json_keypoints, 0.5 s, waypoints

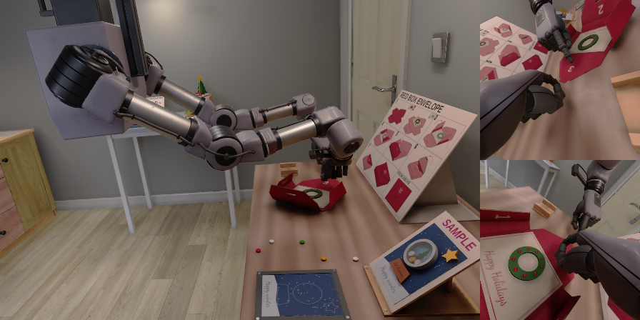R 616 -7 19, -3 5 -100, 17 98 5, 0, tips 33 78 95, 26 110 121, 5 40 64, -11 38 58, -27 36 55. L 656 181 13, 6 -5 -100, -31 95 -7, 0, tips 33 -78 94, 26 -110 121, 5 -40 64, -11 -37 59, -27 -36 55. Base. Camera 315 -911 456, 3 94 -33, 99 -7 -10
{"right": {"points": [620.0, -13.7, 139.2, 614.3, -17.0, 19.0, 617.7, 2.7, 19.9], "thumb": [32.9, 78.2, 94.6], "index": [26.5, 110.3, 121.4], "middle": [5.0, 40.1, 64.0], "ring": [-11.3, 37.7, 58.3], "little": [-26.7, 35.7, 54.5]}, "left": {"points": [649.4, 187.4, 132.1, 653.3, 190.4, 11.8, 659.5, 171.5, 13.2], "thumb": [32.7, -77.9, 94.1], "index": [26.4, -109.9, 121.3], "middle": [5.0, -40.1, 63.7], "ring": [-11.2, -37.3, 58.7], "little": [-26.9, -36.4, 54.6]}, "base": [0.0, 0.0, 0.000]}

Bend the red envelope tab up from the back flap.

{"right": {"points": [622.9, -11.0, 123.4, 617.7, -14.3, 3.1, 621.1, 5.5, 4.1], "thumb": [32.7, 78.3, 95.5], "index": [26.5, 109.5, 121.5], "middle": [5.0, 40.1, 64.1], "ring": [-11.2, 37.8, 58.2], "little": [-26.6, 35.6, 54.8]}, "left": {"points": [649.0, 187.2, 132.3, 652.9, 190.2, 12.0, 659.1, 171.3, 13.4], "thumb": [33.2, -78.3, 94.2], "index": [27.0, -109.9, 121.7], "middle": [5.0, -40.8, 64.2], "ring": [-10.8, -36.7, 59.4], "little": [-26.6, -36.5, 54.5]}, "base": [-0.2, -0.1, 0.000]}
